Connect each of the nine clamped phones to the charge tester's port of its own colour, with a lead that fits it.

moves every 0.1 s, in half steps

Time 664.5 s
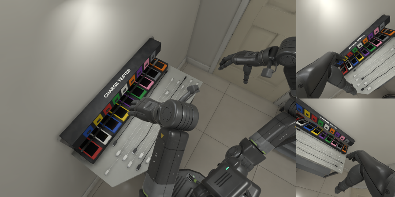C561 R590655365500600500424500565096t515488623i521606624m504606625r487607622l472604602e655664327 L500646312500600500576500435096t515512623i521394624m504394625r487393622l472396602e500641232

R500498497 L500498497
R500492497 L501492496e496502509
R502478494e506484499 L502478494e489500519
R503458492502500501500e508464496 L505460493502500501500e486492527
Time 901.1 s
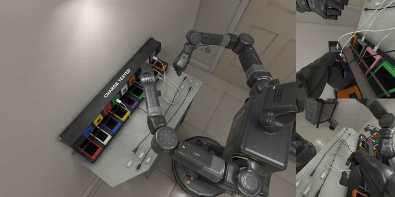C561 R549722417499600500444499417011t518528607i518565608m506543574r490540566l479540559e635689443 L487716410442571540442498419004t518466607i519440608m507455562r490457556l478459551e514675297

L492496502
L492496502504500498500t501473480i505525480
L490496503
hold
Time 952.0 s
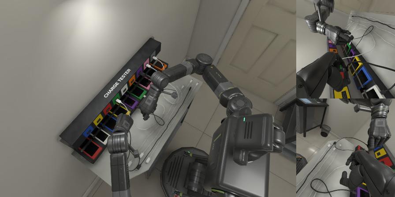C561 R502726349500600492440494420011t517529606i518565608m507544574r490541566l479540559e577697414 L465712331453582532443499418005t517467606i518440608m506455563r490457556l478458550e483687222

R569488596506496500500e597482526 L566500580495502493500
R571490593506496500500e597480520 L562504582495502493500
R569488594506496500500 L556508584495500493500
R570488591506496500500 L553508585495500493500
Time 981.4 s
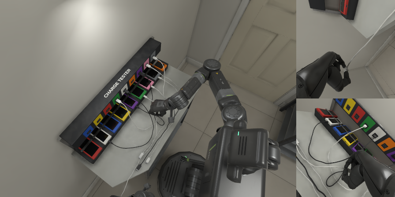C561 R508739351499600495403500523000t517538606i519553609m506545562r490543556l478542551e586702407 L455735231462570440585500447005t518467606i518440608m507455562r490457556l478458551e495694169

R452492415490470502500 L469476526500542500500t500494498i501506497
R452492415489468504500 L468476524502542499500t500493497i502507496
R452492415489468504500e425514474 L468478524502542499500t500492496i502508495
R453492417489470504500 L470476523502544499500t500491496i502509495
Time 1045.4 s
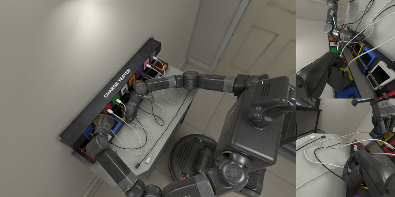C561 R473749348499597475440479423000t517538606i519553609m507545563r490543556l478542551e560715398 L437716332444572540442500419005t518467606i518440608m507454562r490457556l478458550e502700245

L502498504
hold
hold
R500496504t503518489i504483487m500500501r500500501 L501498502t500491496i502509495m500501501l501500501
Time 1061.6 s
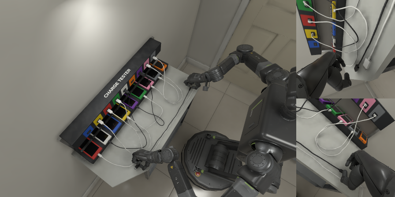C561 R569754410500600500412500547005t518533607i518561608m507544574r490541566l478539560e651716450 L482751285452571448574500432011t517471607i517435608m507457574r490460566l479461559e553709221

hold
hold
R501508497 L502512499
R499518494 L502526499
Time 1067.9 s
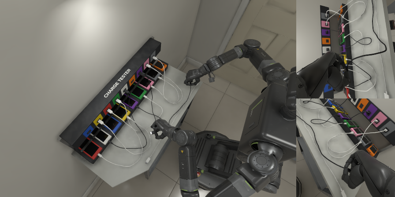C561 R567749411502600491400503506000t517539606i519553608m507545563r490543556l478542551e658708453 L505726325436576487516496401005t518467606i518440608m507455562r490457556l478458551e544707233

R471496531494468501500i501495497 L516494602500540496500t500494497i501506497
R472494528495468503500t501506497i501494496 L516492602502542495500t500496498i501505498
R472494528496468502500t501507496i501493495 L514492603502542495500
R472496528496468502500t502508496i502492495 L511490602502542495500t500495497i501506497
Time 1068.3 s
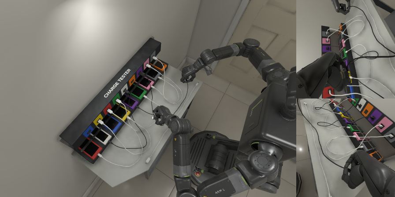C561 R561748417504599488401502485000t517539606i519553608m507545563r490543556l478542551e656708453 L508725345437578504489496401005t518467606i518440608m507455562r490457556l478458551e538709246

R472496528494468501500t502509495i502491494 L507488602502542495500t500494497i501507497
R472496528494468501500t502510495i502490494 L496486598500540496500t500493496i501508496
R472496528494468501500t501511494i501489493 L484480598500540496500t501492496i502509495
R472496528496468502500 L465472594502540495500t501490495i502510494
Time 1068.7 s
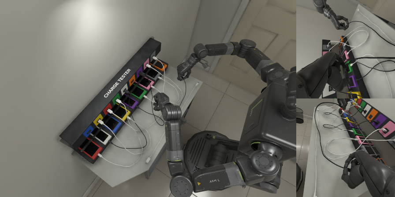C561 R555748422506599485406500465000t518539606i520553608m507545563r490543556l478542551e650709452 L507723365443580520463496407004t518467606i518440608m507455562r490457556l478458551e533708262

R472494528496468502500 L447464590502538495500t501489495i502511494
R470496524496472502500 L434466578503530496500
R472498523496476500500 L432474566502522499500
R474500520498484501500 L440486546
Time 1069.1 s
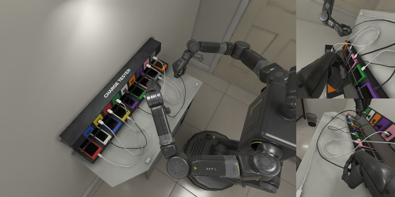C561 R550748428508598484415499448000t517539606i519553608m507545563r490543556l478542551e642710450 L496718382451582531444499417004t518467606i518440608m507455562r490457556l478458551e531703281

R477500516500490500500 L455492530
L477496512
R496498500 L492496502t500493496i501508496
L500498496500500500500t500496498i501505498
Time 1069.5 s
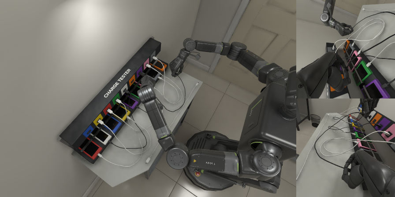C561 R547748430509598484417499444000t517539606i519553608m507545563r490543556l478542551e637710449 L490717386452581533443499418004t518467606i518440608m507455562r490457556l478458551e531700287

hold
hold
hold
L501498497
L500498496
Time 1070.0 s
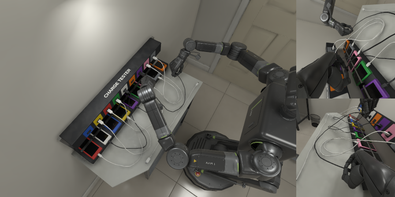C561 R547748430509598484417499444000t517539606i519553608m507545563r490543556l478542551e637710449 L490717386452581532443499418005t518467606i518440608m507455562r490457556l478458551e531700288

hold
hold
hold
R501498497
L501496497
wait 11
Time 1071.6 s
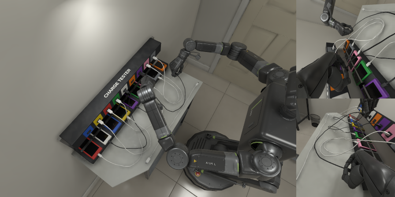C561 R546748430509598484417499444000t517539606i519553608m507545563r490543556l478542551e637710449 L490717386452581532443499418005t518467606i518440608m507455562r490457556l478458551e531700287

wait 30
R491498505497492504500 L493496504503500505500
R481500512496484506500 L484496508506500508500
R470500520496476509500 L474496515510502511500
R468502525497474508500 L471496517510502511500
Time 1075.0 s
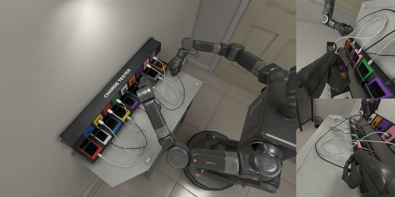C561 R543748432507598483422495438000t517539606i519553608m507545563r490543556l478542551e633710447 L487716387449578535443499418005t518467606i518440608m507455562r490457556l478458551e531701289

R466500526496472509500 L469494518511502512500
R468500525496474509500 L471494517510500511500
R472500521497478508500 L476494514506500508500
R478500514499482507500 L483496511504500504500
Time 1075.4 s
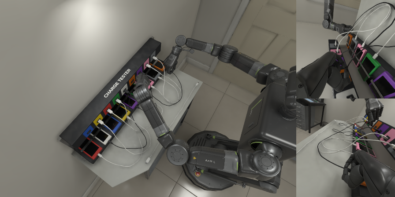C561 R538749437505598481433489427000t517539606i519553608m507545563r490543556l478542551e620708442 L482716391445573540442500419005t518467606i518440608m507455562r490457556l478458551e532701292

R487498509500488504500 L488494506
R489496505 L491498505
R493498504 L494496505
R495498503 L493498504
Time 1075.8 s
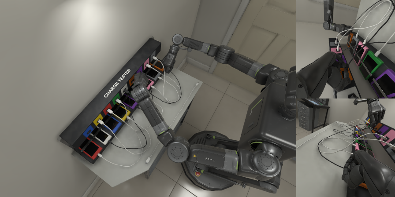C561 R534749439504598481438487422000t517539606i519553608m507545563r490543556l478542551e615706438 L479716393444572541442500419005t518467606i518440608m507455562r490457556l478458551e532700295

hold
hold
hold
R499496498
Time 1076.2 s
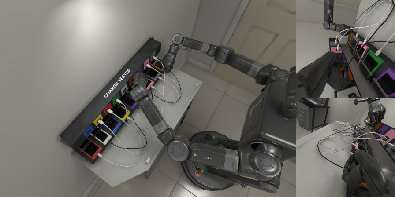C561 R534749439504598481438487422000t517539606i519553609m507545563r490543556l478542551e614706438 L478715393444572541442500419005t518467606i518440608m507455562r490457556l478458551e533699296

hold
hold
hold
hold
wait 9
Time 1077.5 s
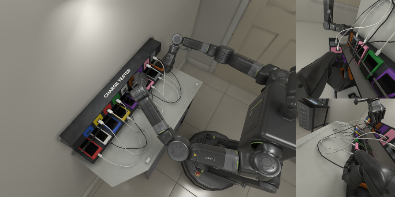C561 R534749439504598481438487422000t517539606i519553609m507545563r490543556l478542551e614706438 L478716393443572541442500419005t518467606i518440608m507455562r490457556l478458551e533700296

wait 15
R500496500
R500496500501502502500t503518489i504483488m500500501r500500501l500500501 L500498500t500492496i502508496m500500501r500500501l500500501
R498496501t505525481i506477480 Lt500488494i502512493
R498496501501504502500t505526480i506476479 L500498500500502500500t500487493
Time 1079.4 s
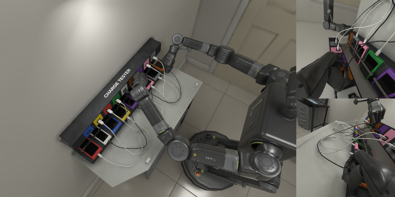C561 R534749439503598481438487423000t517540606i519553609m507545563r490543557l478542552e614706438 L478716393443572541442500419004t518467606i518440608m507455563r490457557l478458551e533699296

R496496502501504502500t505526479i506475478r500500499l501500500 L498498501t501485492i503515491
R498496501501504502500m500500499 Lt502482490i504518489r499500499
R496496502501504502500t505526479 L496498500500502500500t502479488i505520487l501500499
R496496502503504501500 Lt502477485i505522484
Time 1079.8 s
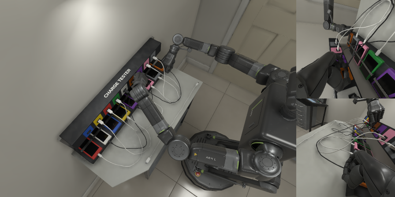C561 R533749440502598481436487424000t517540606i519553609m507545563r490543556l478542551e615706438 L478715394444572541441500419004t518467606i518440608m507455563r490457556l478458551e533699297

R495496503 L494500501500502500500t502475483i506524482
R496496504 L492500502500502500500t502474482i506525481
R494496505
L490500503501502502500i506525481
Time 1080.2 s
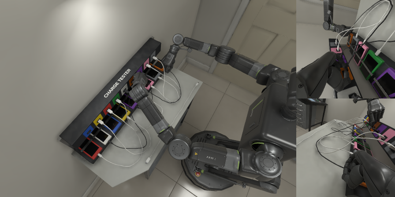C561 R533749440502598482436488424000t517540606i519553609m507545563r490543556l478542551e615706438 L478715394445572542440500420004t519467606i518440608m507455563r489457556l478458551e533699298

R493496504
R494496505 L488502504500502500500
R494496505
L494500501500502500500
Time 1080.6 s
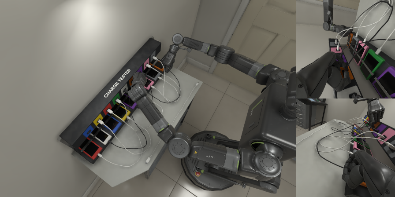C561 R533749440502598482436488424000t517540606i519553609m507545563r490543556l478542551e614706438 L477716394445572543439500421004t519466606i518440608m507455563r489457556l478458551e533698299

hold
R496494502 L496500500
hold
hold
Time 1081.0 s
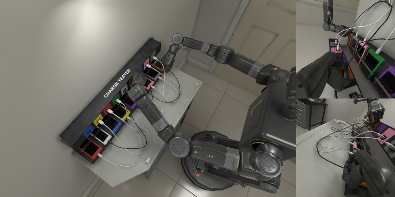C561 R533749440502598482436488424000t517540606i519553609m507545563r490543556l478542551e614706438 L477716395445572543438500421004t519466607i518440608m507455563r489457556l478458551e533698299

hold
hold
hold
hold
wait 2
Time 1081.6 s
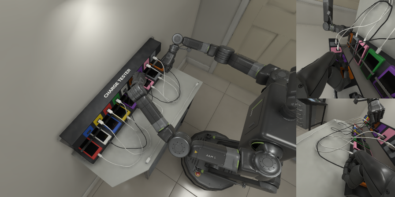C561 R533749440502598482436488424000t517540606i519553609m507545563r490543556l478542551e614706438 L477716395445572543438500421004t518466607i518440608m507455563r489457556l478458551e533698300

hold
R493496504 L497500499
R490496507 L496500500
R487496509501502502500 L494500501
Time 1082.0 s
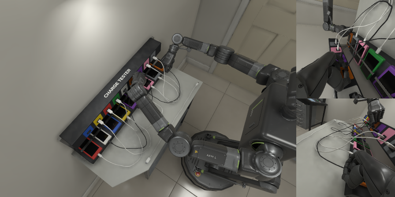C561 R533749441502598482436488424000t518540606i519553609m507545563r490543556l478542551e613705437 L477716395445572543438500421004t518466607i518440608m507455563r489457556l478458551e534697300

R485496510
hold
L494500501
R487496509
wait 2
